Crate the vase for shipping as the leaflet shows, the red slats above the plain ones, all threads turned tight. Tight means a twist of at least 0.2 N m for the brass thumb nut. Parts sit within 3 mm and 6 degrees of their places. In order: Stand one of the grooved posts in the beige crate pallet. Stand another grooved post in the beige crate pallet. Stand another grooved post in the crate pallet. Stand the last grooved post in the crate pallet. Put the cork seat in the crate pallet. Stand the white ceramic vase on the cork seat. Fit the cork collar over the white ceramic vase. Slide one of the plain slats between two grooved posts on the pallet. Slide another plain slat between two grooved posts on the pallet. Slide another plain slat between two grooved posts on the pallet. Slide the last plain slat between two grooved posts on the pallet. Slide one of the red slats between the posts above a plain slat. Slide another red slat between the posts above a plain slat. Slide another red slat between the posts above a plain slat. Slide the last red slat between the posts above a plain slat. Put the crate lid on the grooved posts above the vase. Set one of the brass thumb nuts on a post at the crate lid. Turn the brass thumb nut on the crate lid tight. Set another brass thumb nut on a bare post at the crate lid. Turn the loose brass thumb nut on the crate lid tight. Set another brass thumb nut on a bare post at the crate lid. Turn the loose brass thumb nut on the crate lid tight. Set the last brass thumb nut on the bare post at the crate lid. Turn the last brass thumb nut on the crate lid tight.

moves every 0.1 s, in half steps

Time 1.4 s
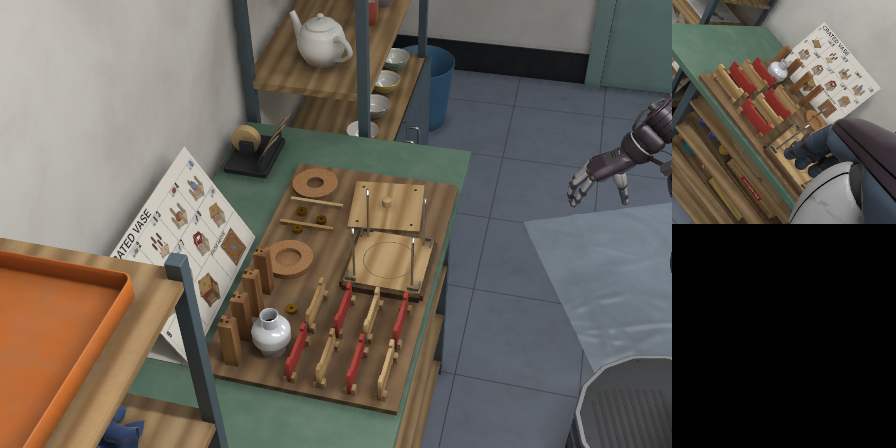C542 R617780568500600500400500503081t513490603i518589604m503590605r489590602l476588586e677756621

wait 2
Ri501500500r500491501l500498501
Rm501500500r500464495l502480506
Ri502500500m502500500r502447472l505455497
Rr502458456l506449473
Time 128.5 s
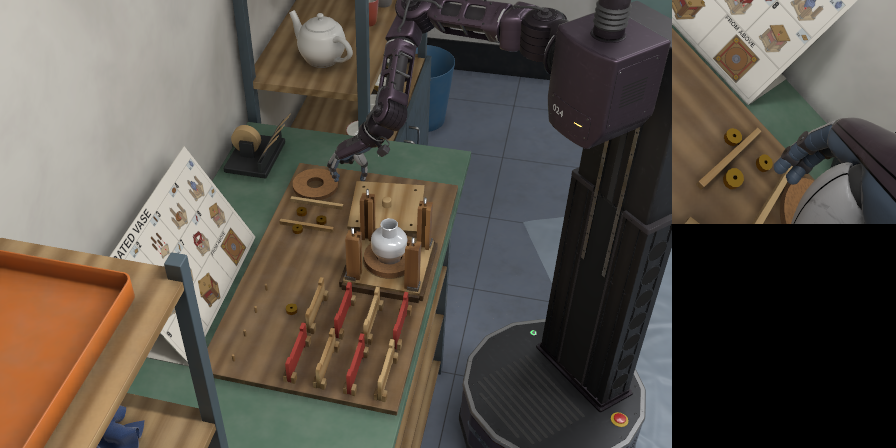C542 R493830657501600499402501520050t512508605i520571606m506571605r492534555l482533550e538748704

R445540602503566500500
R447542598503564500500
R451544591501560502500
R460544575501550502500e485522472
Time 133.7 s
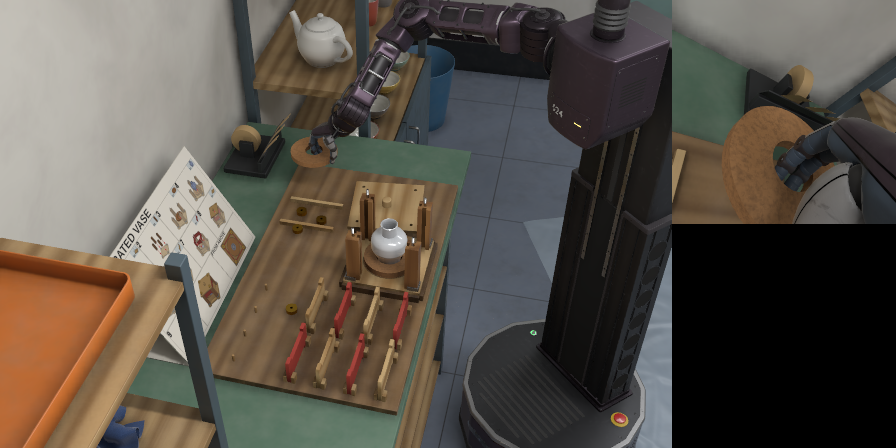C542 R479834683500600501428500570034t511514604i520560605m505560605r491536547l482535543e538750703

R535432453503460505500
R551438430505442507500
R562450415506430508500e523480533
R568464406504424509500
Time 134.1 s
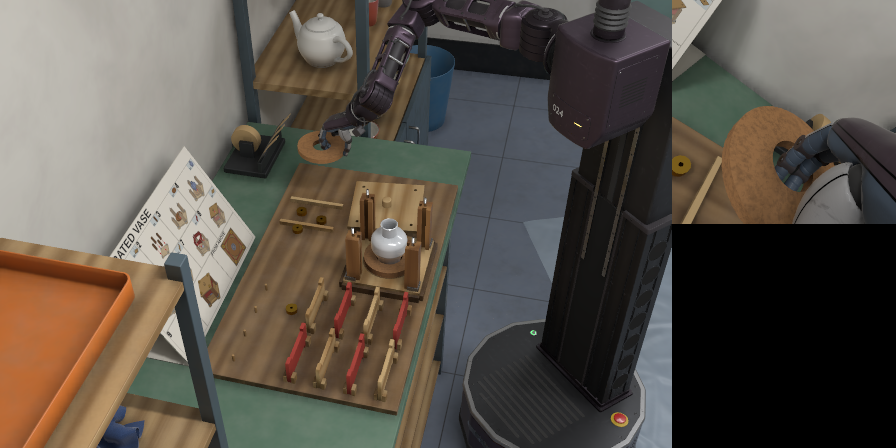C542 R488821670494600503408494538034t511514604i520560605m505560605r491536547l482535543e543745711

R569474403502420510500
R573480402502416510500
R573484402500416510500t502513498i499494499
R573486402497416510500
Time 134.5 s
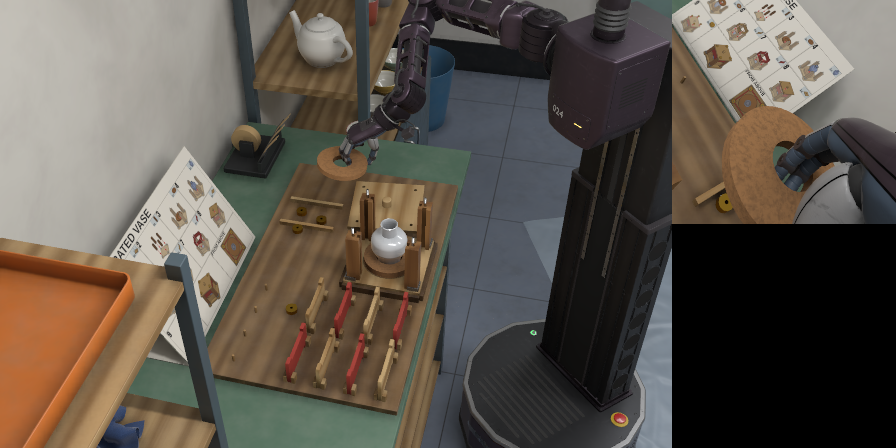C542 R502817650486599499403486482034t511514604i520560605m505560605r491536547l482535543e546746714

R570490402495416511500
R570494405495418511500
R566498410494422509500
R555504422493434505500
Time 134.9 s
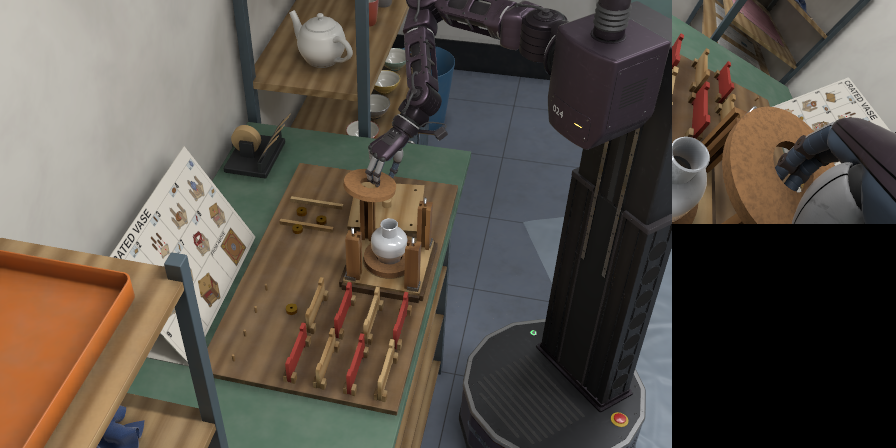C542 R516815631482598487429478433034t512514604i520561605m505560605r491536547l482535543e544747713

R545514439495448503500
R528530460497466502500
R517542479496482501500
R509546491497492500500
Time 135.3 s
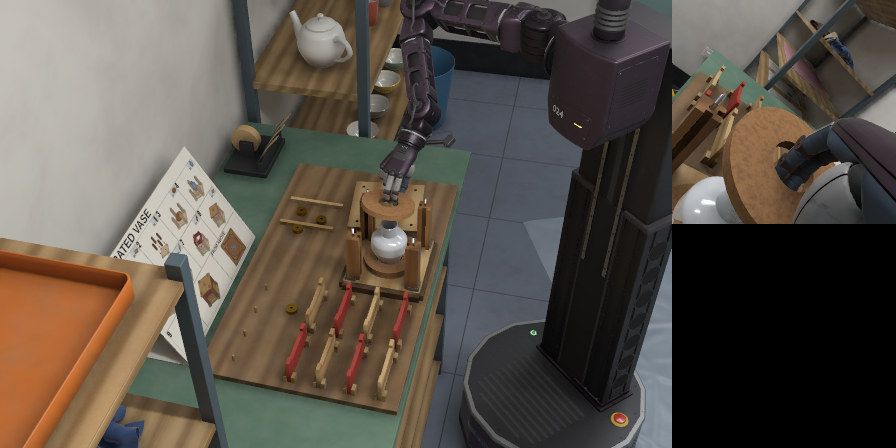C542 R522820622485597480449475417034t512514604i520561605m505560605r491536547l482535543e541750708

R503542498
R502526499
hold
hold
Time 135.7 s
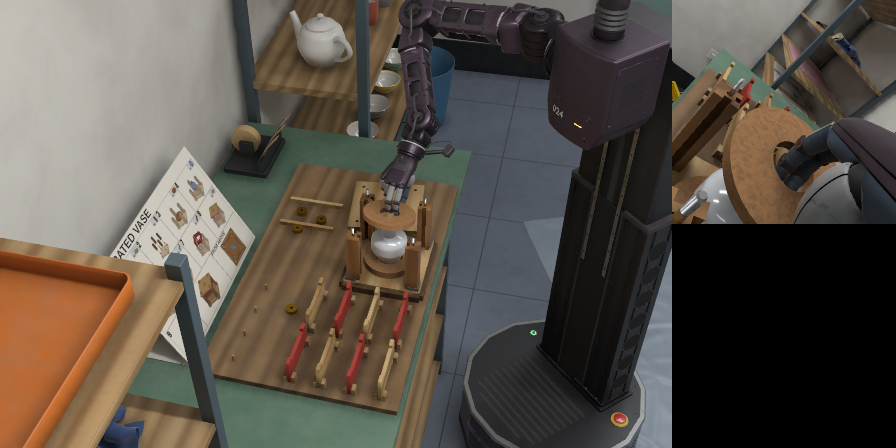C542 R522826622485597479451475417034t512514604i520561605m505560605r491536547l482535543e540753707

hold
R503508500
R504516499
R503518498
R500514497t501510499i500495499m500496499
